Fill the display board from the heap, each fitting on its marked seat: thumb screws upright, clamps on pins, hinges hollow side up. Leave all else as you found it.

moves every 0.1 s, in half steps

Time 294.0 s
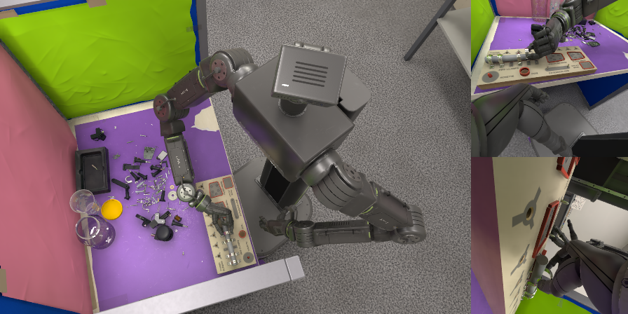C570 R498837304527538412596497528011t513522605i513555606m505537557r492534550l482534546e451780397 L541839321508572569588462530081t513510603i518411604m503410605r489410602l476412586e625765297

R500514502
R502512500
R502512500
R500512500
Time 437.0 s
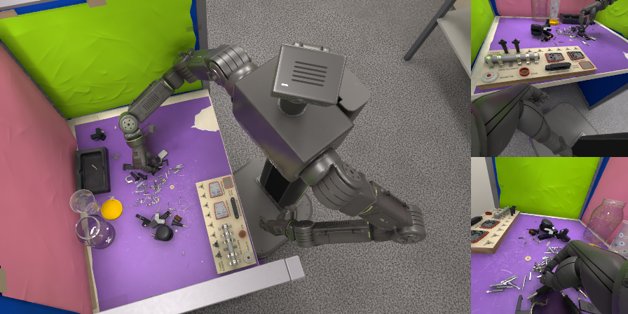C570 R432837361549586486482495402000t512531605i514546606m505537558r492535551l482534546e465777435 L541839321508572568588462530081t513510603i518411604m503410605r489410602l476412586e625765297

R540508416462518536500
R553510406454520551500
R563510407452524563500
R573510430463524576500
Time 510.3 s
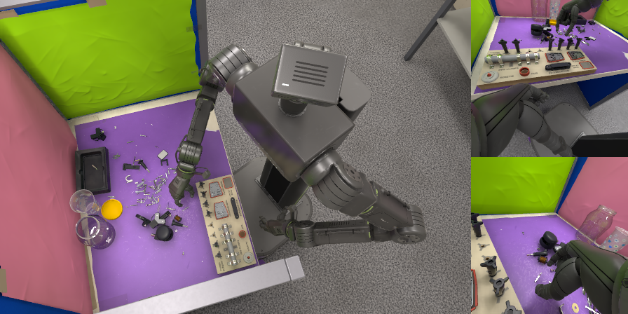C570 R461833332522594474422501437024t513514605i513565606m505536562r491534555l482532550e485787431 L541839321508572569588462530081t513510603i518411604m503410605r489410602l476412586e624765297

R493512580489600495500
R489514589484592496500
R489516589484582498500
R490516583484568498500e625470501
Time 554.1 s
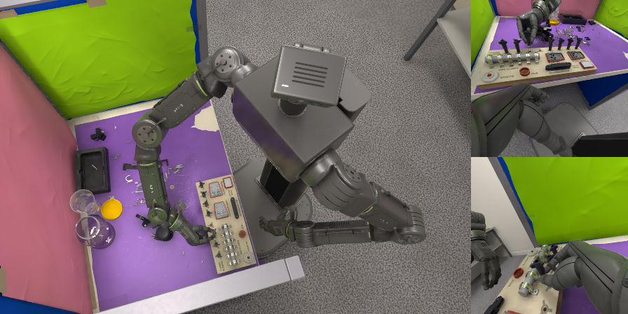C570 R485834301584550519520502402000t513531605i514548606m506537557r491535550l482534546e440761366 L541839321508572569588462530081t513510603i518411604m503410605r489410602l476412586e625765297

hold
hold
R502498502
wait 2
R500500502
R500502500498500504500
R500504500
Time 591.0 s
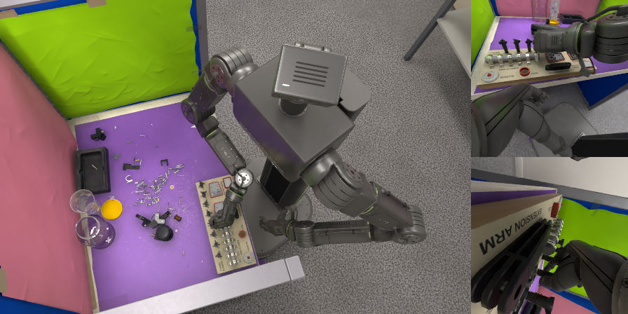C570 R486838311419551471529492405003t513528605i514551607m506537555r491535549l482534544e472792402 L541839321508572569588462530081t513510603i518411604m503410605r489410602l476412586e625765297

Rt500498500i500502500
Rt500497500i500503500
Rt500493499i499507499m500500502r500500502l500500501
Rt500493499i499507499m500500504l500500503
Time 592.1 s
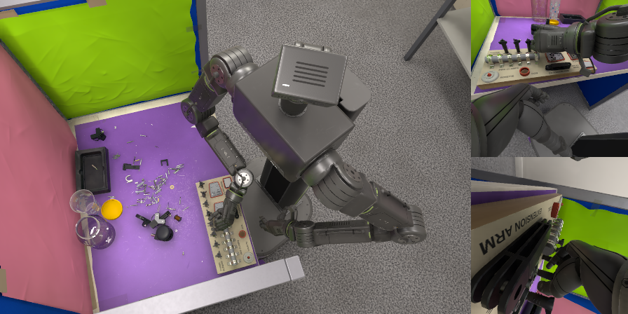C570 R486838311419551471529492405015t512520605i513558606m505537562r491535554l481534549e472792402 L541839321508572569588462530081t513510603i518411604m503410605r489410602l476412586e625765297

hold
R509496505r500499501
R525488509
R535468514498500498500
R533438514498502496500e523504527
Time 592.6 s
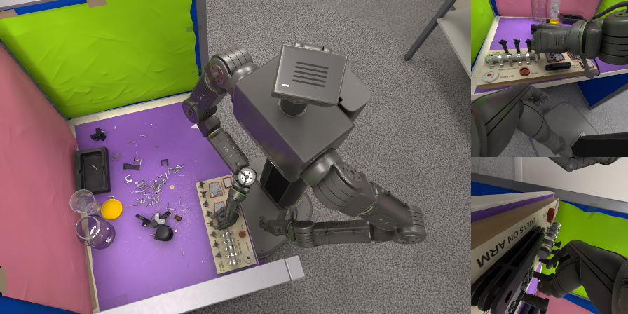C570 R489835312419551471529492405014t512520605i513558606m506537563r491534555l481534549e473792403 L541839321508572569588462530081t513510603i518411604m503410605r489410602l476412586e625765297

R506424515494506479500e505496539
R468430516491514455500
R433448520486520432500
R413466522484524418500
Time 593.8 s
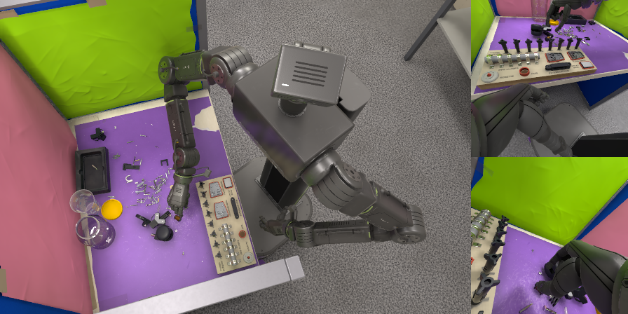C570 R458831321508594466465471411014t512520605i513558606m506537563r491534555l481534549e453773426 L541839321508572569588462530081t513510603i518411604m503410605r489410602l476412586e625765297

R425532519486520432500
R438526515488518444500
R456520511491512461500
R473512507495508477500
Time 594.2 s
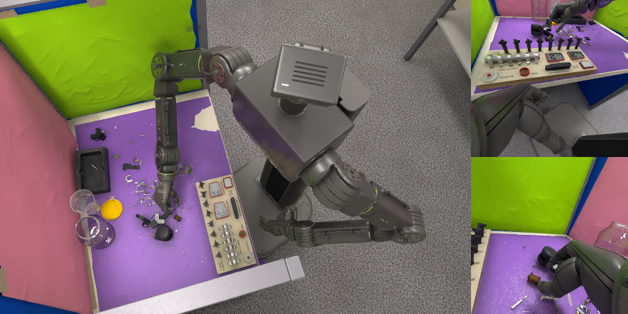C570 R450835323531586459450478416014t512520605i513558606m506537563r491534555l481534549e448769427 L541839321508572569588462530081t513510603i518411604m503410605r489410602l476412586e625765297

hold
R496500502
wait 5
R502500500
hold
hold
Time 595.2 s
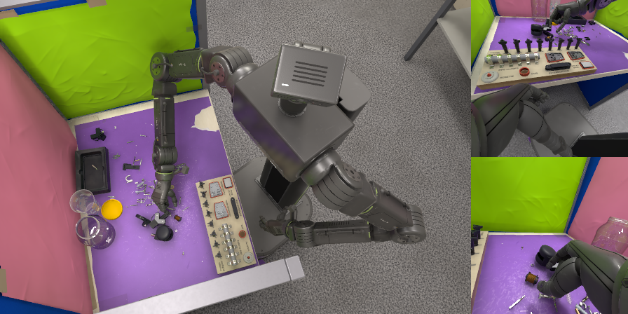C570 R449836323533585458448479417014t512520605i513558606m506537563r491534555l481534549e447768426 L541839321508572569588462530081t513510603i518411604m503410605r489410602l476412586e625765297

R511510489
R518520480
R525534473
R523542475
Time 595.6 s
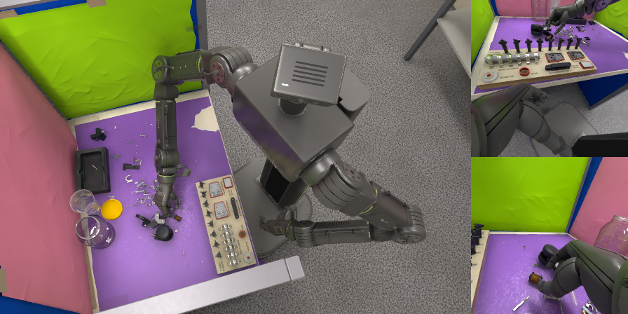C570 R451838321533585458449479417014t512520605i513558606m506537563r491534555l481534549e449771424 L541839321508572569588462530081t513510603i518411604m503410605r489410602l476412586e625765297

R516544482
R511540491
R504526496
hold
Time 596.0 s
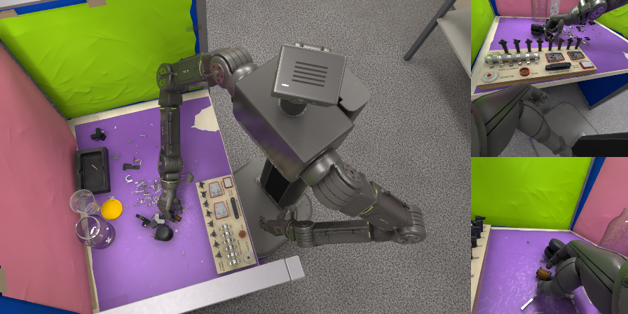C570 R453844319533585458448479417014t512520605i513558606m506537563r491534555l481534549e452775421 L541839321508572569588462530081t513510603i518411604m503410605r489410602l476412586e625765297

hold
hold
hold
Rt499505500i500494500l501499501
Rt499510500
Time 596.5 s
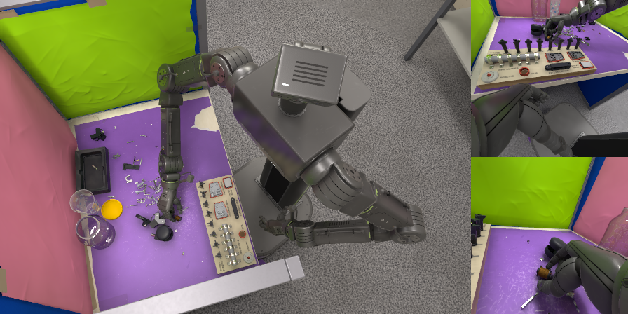C570 R453845319533585458448479417011t513523605i513556606m506537563r491534555l482533549e452775421 L541839321508572569588462530081t513510603i518411604m503410605r489410602l476412586e625765297

Rt499506500i500494500
Rt499505500i500493500
Rt500501499i501496499
Rt500506498i501492497m500500498r500500499l500500499
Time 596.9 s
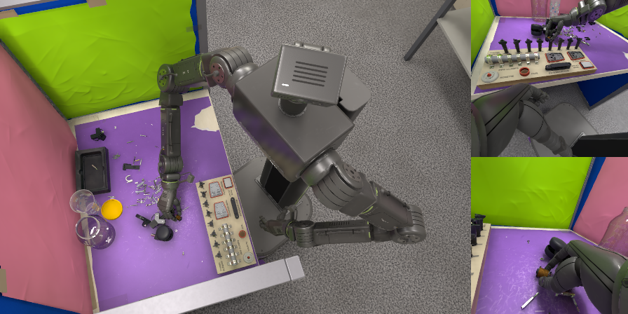C570 R453845319533585458448479417005t513527605i513552606m506537563r491534555l482533550e452776420 L541839321508572569588462530081t513510603i518411604m503410605r489410602l476412586e625765297

Rm500500497r500500497l500500498
Ri501494499
Rt500506499m500500497l501500498
Rm500500497r500501498
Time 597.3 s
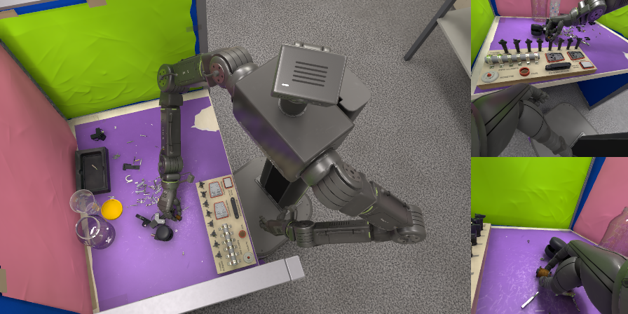C570 R453845319533585458448479417004t513527605i513552606m506537559r492534552l482533547e452776420 L541839321508572569588462530081t513510603i518411604m503410605r489410602l476412586e625765297

Ri501494498l500501498
hold
R500496500
R502492500
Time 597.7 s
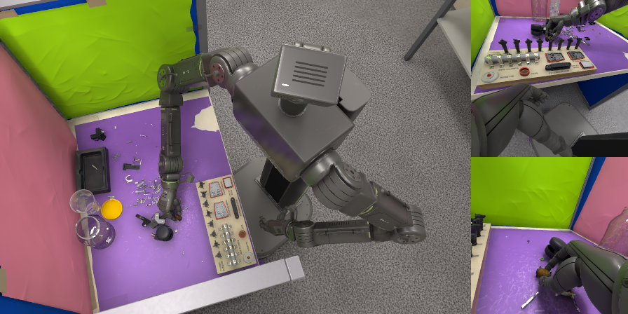C570 R453845319533585458448479417004t513527605i513552606m506537557r492535551l482534546e452776421 L541839321508572569588462530081t513510603i518411604m503410605r489410602l476412586e625765297

R502484500
R502474500
R500466502
R500460502
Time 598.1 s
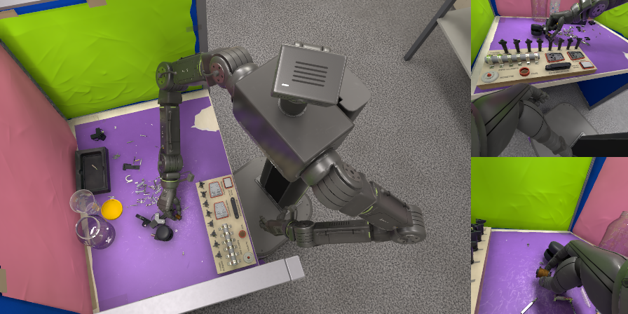C570 R453841319533585458448479417004t513527605i513552606m506537557r492535551l482534546e451774422 L541839321508572569588462530081t513510603i518411604m503410605r489410602l476412586e625765297

R500466502
R502476500
hold
hold
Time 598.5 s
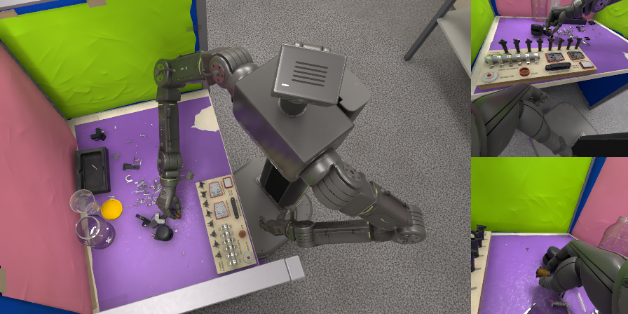C570 R453838319533585458448479417004t513527605i513552606m506537557r492535551l482534546e450772423 L541839321508572569588462530081t513510603i518411604m503410605r489410602l476412586e625765297

hold
R500498500
hold
R502488500500500502500
R508470499499496506500
R525454495496486518500
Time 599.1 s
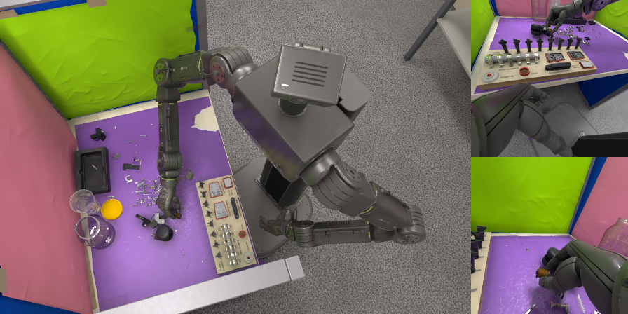C570 R453836319532585458449478417004t513527605i513552606m506537557r492535551l482534546e450772423 L541839321508572569588462530081t513510603i518411604m503410605r489410602l476412586e625765297

R548450489490472533500t501506498
R570456484484458550500
R589462480480446564500
R599468477477440572500
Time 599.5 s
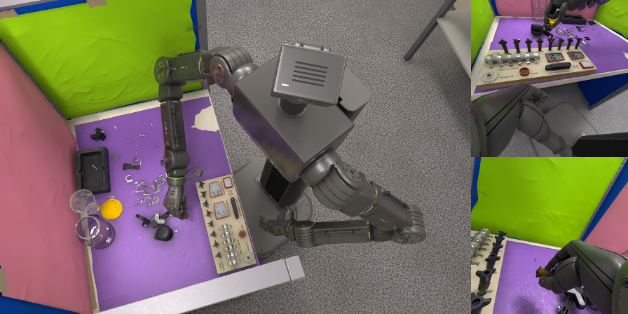C570 R461829317520588458471464411004t513527604i513552606m506537557r492535551l482534546e451772425 L541839321508572569588462530081t513510603i518411604m503410605r489410602l476412586e625765297

R606472476477436574500
R606476476475436576500
R605482478475434576500
R605490478475434576500
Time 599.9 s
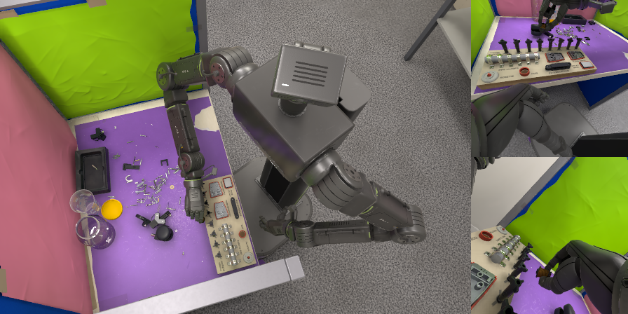C570 R477825313500587450519451415004t513527604i513552606m506537557r492535551l482534546e452775421 L541839321508572569588462530081t513510603i518411604m503410605r489410602l476412586e625765297

R605498478477434576500
R605506478477434576500e478506429
R603512478477434578500t501507498e475504419
R601518480477436576500t502508498i501493498m500500499r500500499e475502408
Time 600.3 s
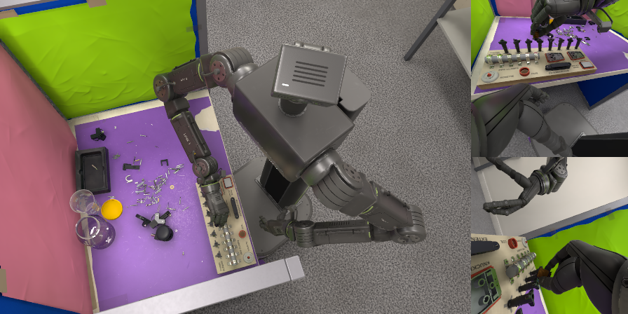C570 R493825308486576437565459436004t513527604i513552606m506537557r492535551l482534546e449776412 L541839321508572569588462530081t513510603i518411604m503410605r489410602l476412586e625765297

R597520481477436574500
R591522482480440570500l500500499
R580524485481446562500t500507498m500500499r500500499
R564530487486458551500
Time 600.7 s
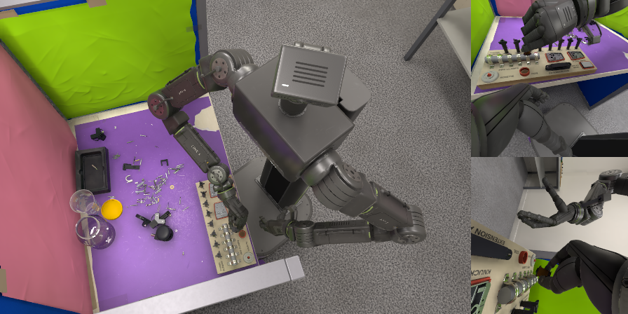C570 R507828305481562423592484465004t515528604i513552606m506537556r492535550l482534545e447776397 L541839321508572569588462530081t513510603i518411604m503410605r489410602l476412586e625765297

R545536493490470535500
R527534497
R512524499497490510500
Rt499505499i500494499
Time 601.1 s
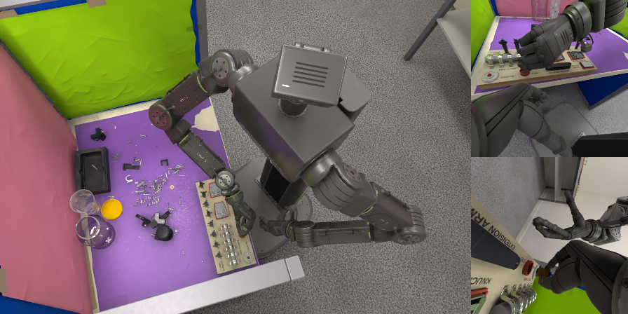C570 R513833303483555418597498478004t514528604i513552606m506537556r492535550l482534545e448778390 L541839321508572569588462530081t513510603i518411604m503410605r489410602l476412586e625765297

hold
Rm500500501r500500501l501500501
Rt500506499i501494498
hold
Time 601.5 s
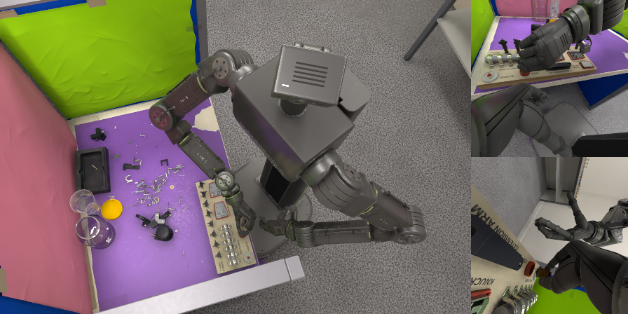C570 R513834303483555418598498479004t513527605i513552606m506537556r492535550l482534546e448778390 L541839321508572569588462530081t513510603i518411604m503410605r489410602l476412586e625765297

R502500500506500503500
R502502500513500508500
R502506498519500512500
R500510498524500515500
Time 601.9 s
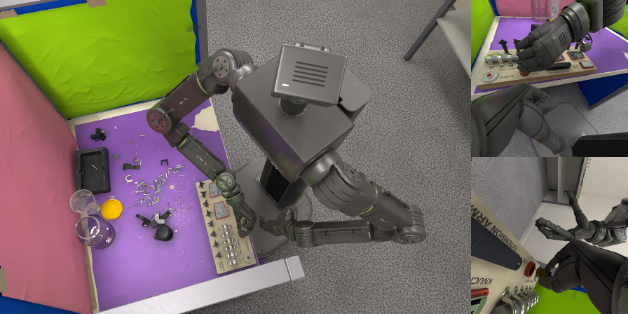C570 R513834303482558421598502479004t513527605i513552606m506537557r492535551l482534546e446775385 L541839321508572569588462530081t513510603i518411604m503410605r489410602l476412586e625765297

R498510500522500515500
R498510502
R500510504
hold
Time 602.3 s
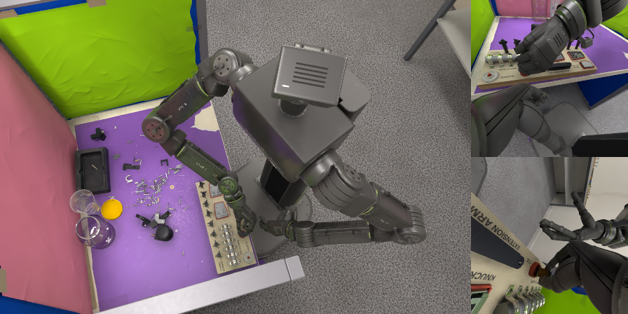C570 R513836303478564427597510479004t513527605i513552606m506537557r492535551l482534546e444771376 L541839321508572569588462530081t513510603i518411604m503410605r489410602l476412586e625765297

R500504502
R500502500498500500500
R500502500492500497500
R500504502486500496500
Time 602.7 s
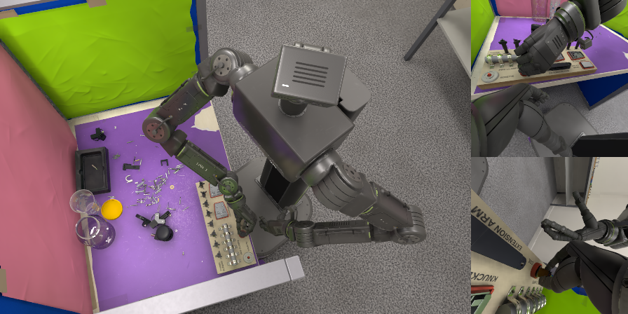C570 R513837303478564426597510479004t513527605i513552606m506537557r492535551l482534546e445772376 L541839321508572569588462530081t513510603i518411604m503410605r489410602l476412586e625765297

R499506506479500493500
R499506508473500493500
R497508510473502493500
R499510510477500493500
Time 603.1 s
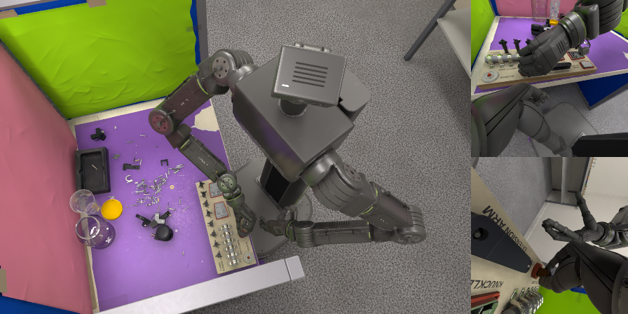C570 R513837303480555419598503478004t513527605i513552606m506537557r492535551l482534546e449778388 L541839321508572569588462530081t513510603i518411604m503410605r489410602l476412586e625765297

R497508508484500496500
R499506506
hold
hold
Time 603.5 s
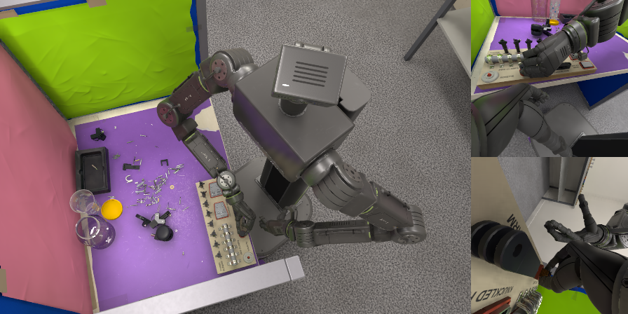C570 R512838304481550416598500478004t513527605i513552606m506537557r492535551l482534546e454782395 L541839321508572569588462530081t513510603i518411604m503410605r489410602l476412586e625765297

hold
hold
Rt500504499i500495499
Rt500501500i500498500
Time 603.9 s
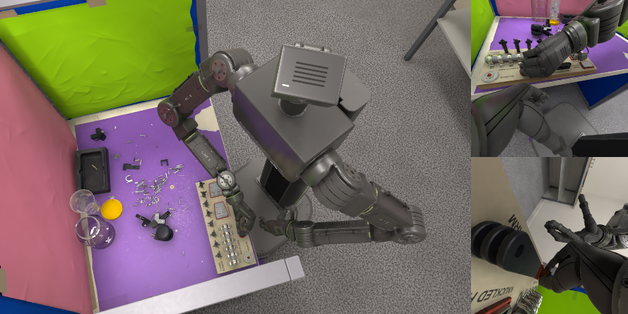C570 R513838304481550416598500478004t513527605i513552606m506537557r492535551l482534546e454783395 L541839321508572569588462530081t513510603i518411604m503410605r489410602l476412586e625765297

Rt500499500i500501500
Rt500499500i500501500
Rt500498500i500502500
Rt500497500i500503500
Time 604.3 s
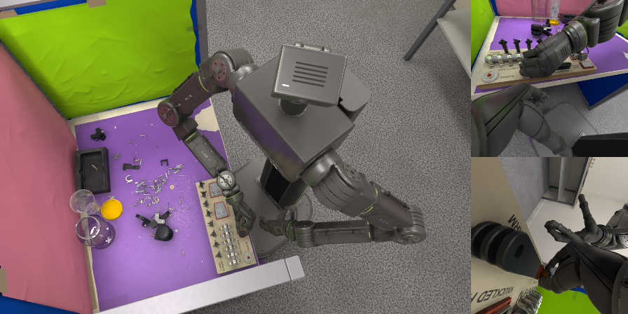C570 R513838304481550416598500478007t513526605i513554606m506537557r492535551l482534546e454783395 L541839321508572569588462530081t513510603i518411604m503410605r489410602l476412586e625765297

Rt500494500i500505500m500500501r500500501l500500501
Rt500491499i500509499m500499503r500500502l500499502
Ri500507499r500499503
Rm500499503l500499502
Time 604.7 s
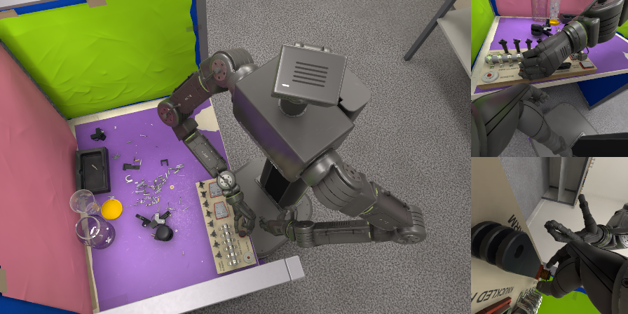C570 R513838304481550416598500478018t513518605i513561605m506536559r492534552l482533547e454783395 L541839321508572569588462530081t513510603i518411604m503410605r489410602l476412586e625765297

Rm499500503r500499502
Rr500500502l500500501
Rl500500502
hold
hold
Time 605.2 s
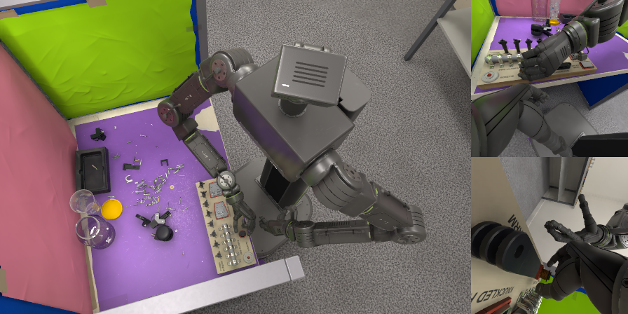C570 R513838304481550416598500478021t513516604i513563605m505536562r492534555l482533550e454783395 L541839321508572569588462530081t513510603i518411604m503410605r489410602l476412586e625765297

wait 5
R500496502
R501480508
R503460512e469476490
R502432514e452460480
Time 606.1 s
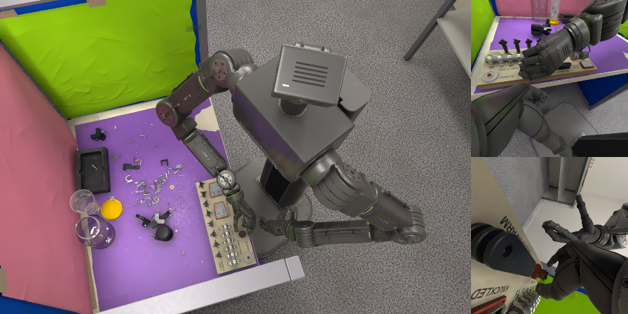C570 R513836305481550416598500478021t513516604i513563605m505536562r492534555l482533550e452781395 L541839321508572569588462530081t513510603i518411604m503410605r489410602l476412586e625765297

R503410512e443448471
R501398510e441444467
R501398508e446444465
R502408504e455450469
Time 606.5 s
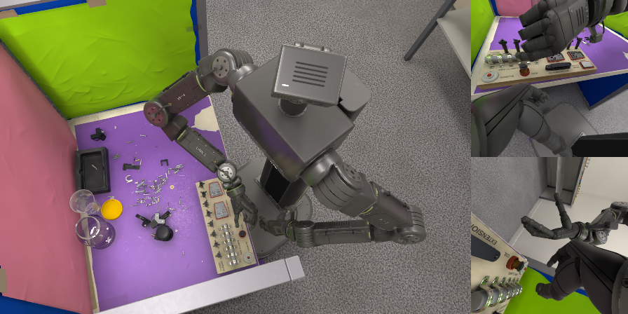C570 R513822306481550416598500478021t513516604i513563605m505536562r492534555l482533550e443773390 L541839321508572569588462530081t513510603i518411604m503410605r489410602l476412586e625765297

R502422504e467458474
R502448502e480472484
R500472502e489486491
Re496494496
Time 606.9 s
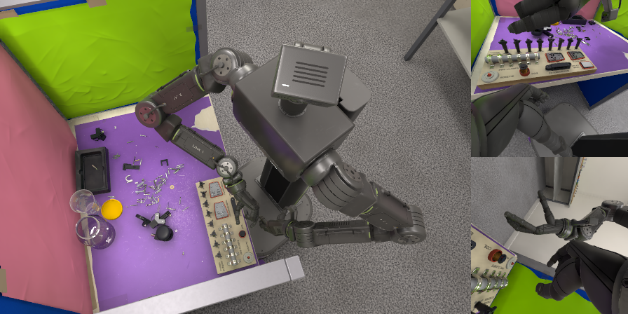C570 R513812306481550416598500478021t513516604i513563605m505536562r492534555l482533550e439768387 L541839321508572569588462530081t513510603i518411604m503410605r489410602l476412586e624764297

hold
hold
hold
hold
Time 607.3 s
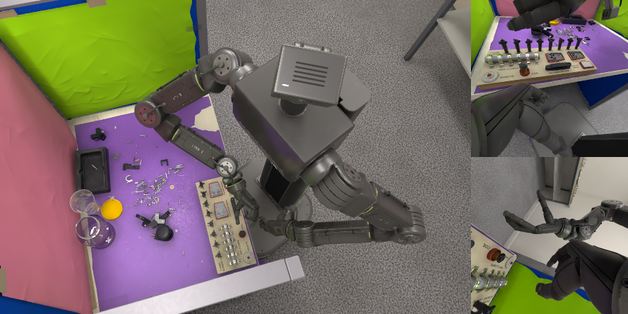C570 R513812306481550416598500478021t513516604i513563605m505536562r492534555l482533550e439768387 L541839321508572569588462530081t513510603i518411604m503410605r489410602l476412586e624764297

hold
hold
hold
hold
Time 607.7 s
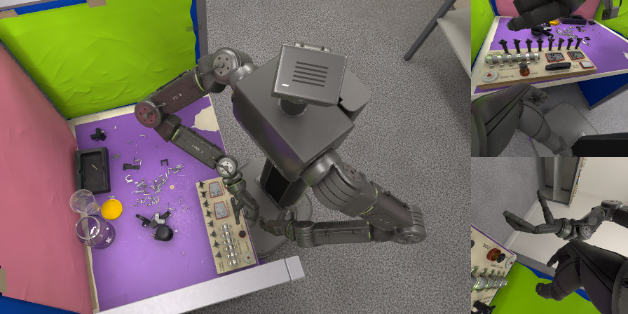C570 R513812306481550416598500478021t513516604i513563605m505536562r492534555l482533550e439768387 L541839321508572569588462530081t513510603i518411604m503410605r489410602l476412586e624765297

done
